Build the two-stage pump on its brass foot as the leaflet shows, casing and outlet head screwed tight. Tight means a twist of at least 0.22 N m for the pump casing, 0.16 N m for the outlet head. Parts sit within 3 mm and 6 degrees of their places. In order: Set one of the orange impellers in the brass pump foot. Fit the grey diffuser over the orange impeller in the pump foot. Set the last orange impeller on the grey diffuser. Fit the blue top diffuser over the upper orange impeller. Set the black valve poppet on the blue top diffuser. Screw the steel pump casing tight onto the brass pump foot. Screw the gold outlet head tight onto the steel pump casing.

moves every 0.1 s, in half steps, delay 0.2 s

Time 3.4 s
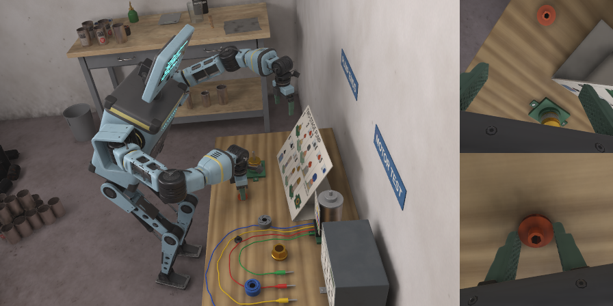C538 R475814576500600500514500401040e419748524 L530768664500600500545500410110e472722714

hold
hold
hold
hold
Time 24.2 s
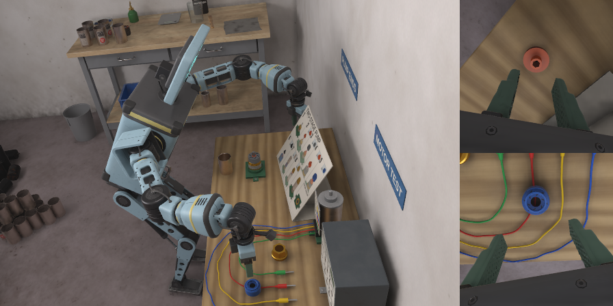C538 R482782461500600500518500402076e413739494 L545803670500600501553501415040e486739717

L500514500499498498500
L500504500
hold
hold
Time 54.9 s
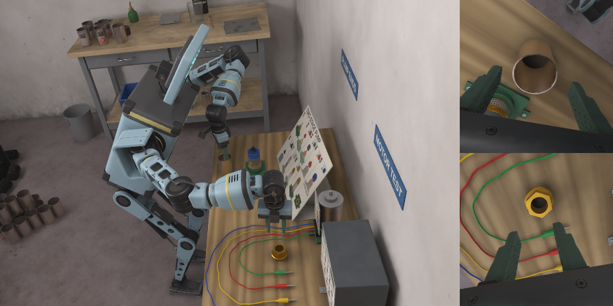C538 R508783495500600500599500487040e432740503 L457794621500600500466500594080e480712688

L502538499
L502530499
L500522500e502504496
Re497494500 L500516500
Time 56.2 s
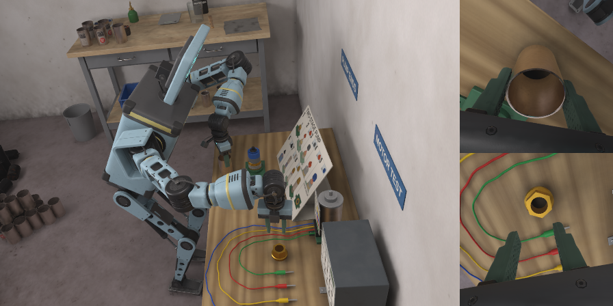C538 R508783495500600500599500487040e431740503 L457805621500600500465500594059e482717685

L503462500500498500490
L509436499500490500500
L516414499500480500500
L525404497500470500500
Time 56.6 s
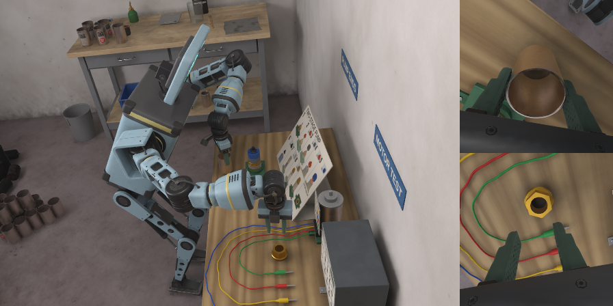C538 R508783495500600500599500487040e432740503 L458799621500600500463500593059e481713688

L532406497500464500500
L539408497500460500500
L547412497500460500500
L561426494500458500500
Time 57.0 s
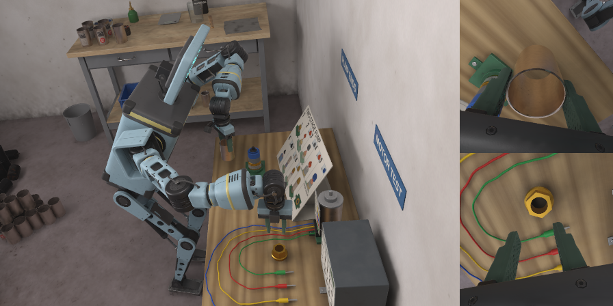C538 R508783495500600500599500487040e432740503 L464779620500600500442500582059e476704694

L576448493500458500500e488482501
L585478492500462500500
L582502492500466500500
L564516494502474499500
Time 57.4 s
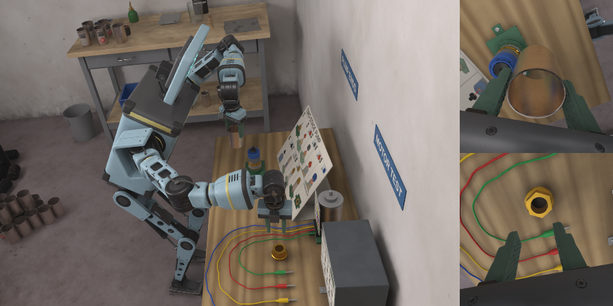C538 R508782495500600500599500487040e431740503 L478765619500600500420499560059e474701694

L541518496500482497500
L519512496
L504502499
hold
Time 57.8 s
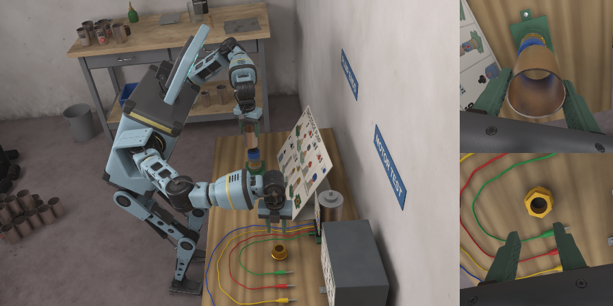C538 R508783495500600500599500487040e431740503 L491768618500600501411500545059e476703692

hold
L503514500
L503530500
L502536499
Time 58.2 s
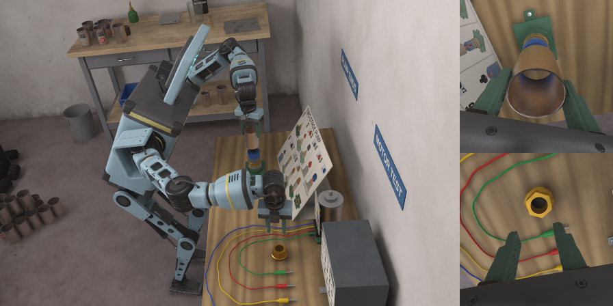C538 R508783495500600500599500487040e431740503 L491768618500600501411500545059e476704692

L500532500
L498530501
L500528500
L500534500
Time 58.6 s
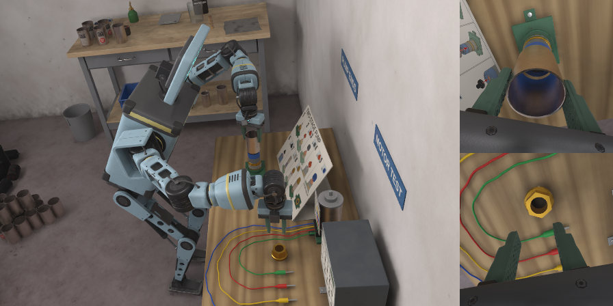C538 R508783495500600500599500487040e431740503 L491776618500600501411500545059e478707692

L500542500
L500544500
L500540500
L500530500
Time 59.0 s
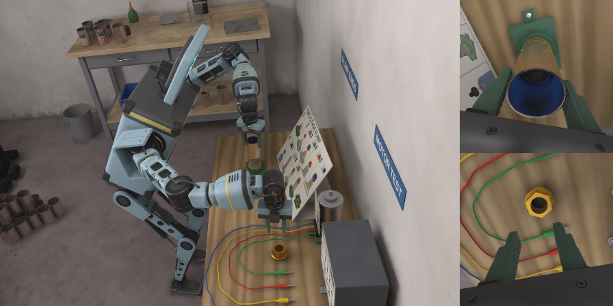C538 R508783495500600500599500487040e431740503 L491785618500600501411500545059e480711691

L500518500
L500508500
L502504499500504500500
L502504499500532500500
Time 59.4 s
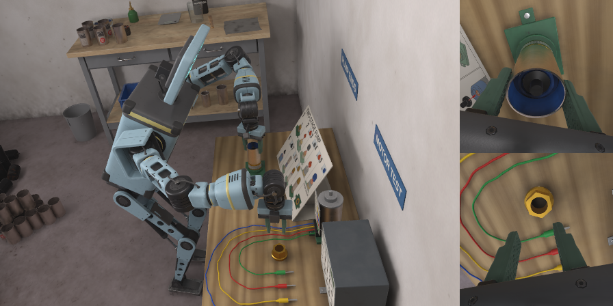C538 R508782495500600500599500487040e431740503 L491790618500600501411500545059e481713690

L502504499500564500500
L502504499500590500500
L502504499500610500500e509522506
L502504499500616500500
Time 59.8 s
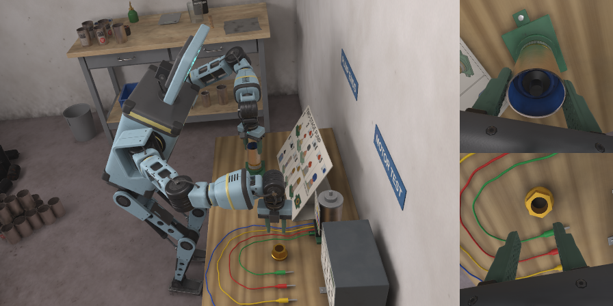C538 R508782495500600500599500487040e431740503 L491790618500600501430500571059e482716692

L502502499500618500500
L502502499500618500500
L502502499500618500500e508522504
L502502499500620500500
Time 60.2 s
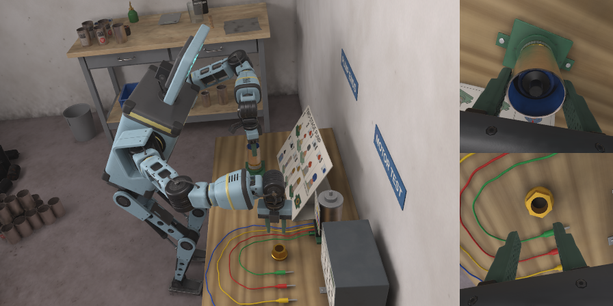C538 R508782495500600500599500487040e432740503 L491790618501600500509500600059e484721693

L502502499500618500500
L502502499501618502500e506520501
L502502499501618502500
L502502499500620500500
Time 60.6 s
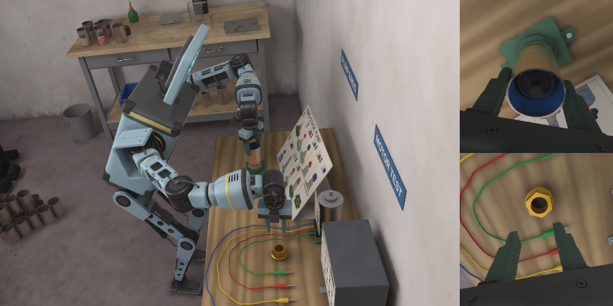C538 R508783495500600500599500487040e431740503 L491790618500600500583500556059e486725694

L503502500500620500500
L503502500500616500500e503512500
L503502500500616500500
L504502499500618500500
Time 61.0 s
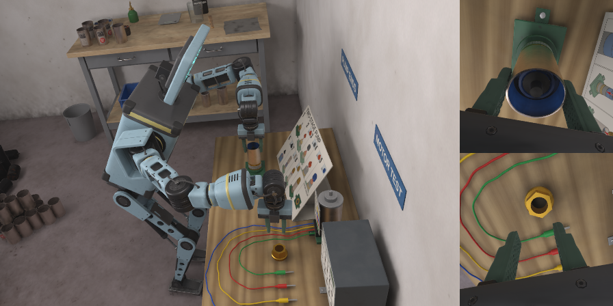C538 R508782495500600500599500487040e432740503 L491790618500600500596500471059e487729695

L504500499500618500500
L504500499500618500500
L504500499500618500500e503510498
L504500499500618500500
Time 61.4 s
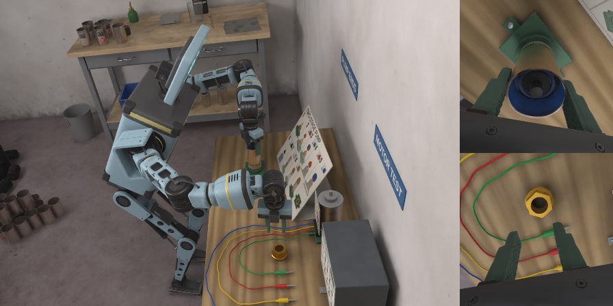C538 R508782495500600500599500487040e432740503 L490791618499600500538500408059e488733695

L504500499500618500500
L504500499502618499500
L504500499502614499500e500504497
L504500499500602500500
